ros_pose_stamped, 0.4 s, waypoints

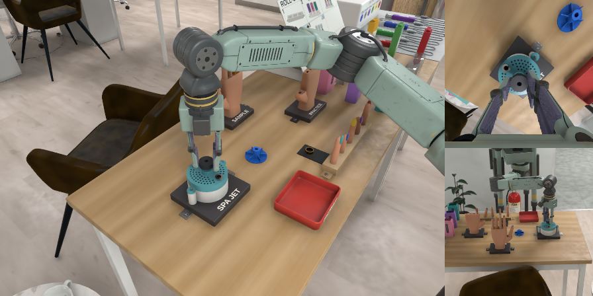R 737 57 111, 0 0 -100, -89 -45 0, 31. Base. Camera 462 513 579, 35 -69 -64, -90 -44 -3
pose: {position: {x: 0.7371, y: 0.0566, z: 0.1109}, orientation: {x: -0.851, y: 0.526, z: -0.002, w: 0.001}}
gripper: {position: 0.0311}
base: {forward: 0.0000, left: 0.0000, turn_left: 0.000}

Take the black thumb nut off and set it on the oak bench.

pose: {position: {x: 0.7366, y: 0.0565, z: 0.1130}, orientation: {x: -0.994, y: 0.106, z: -0.001, w: -0.001}}
gripper: {position: 0.0000}
base: {forward: -0.0007, left: -0.0002, turn_left: 0.000}
